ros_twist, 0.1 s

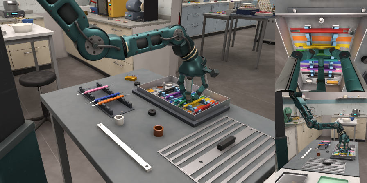R 361 -444 31, 3 -3 -100, -32 95 -3, 20, tips 0 -18 152, 16 9 151, -17 10 151. Base. Camera -418 -412 402, 89 19 -42, 20 -98 -2

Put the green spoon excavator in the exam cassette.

twist: {linear: {x: 0.000, y: 0.000, z: 0.000}, angular: {x: 0.00, y: 0.00, z: 0.00}}
gripper: {position: 0.024}
thumb: {thumb_x: 0.000, thumb_y: 0.013, thumb_z: 0.002}
index: {index_x: 0.000, index_y: 0.000, index_z: 0.000}
middle: {middle_x: 0.000, middle_y: 0.000, middle_z: 0.000}
cmd_vel: {linear: {x: 0.000, y: 0.000}, angular: {z: 0.00}}
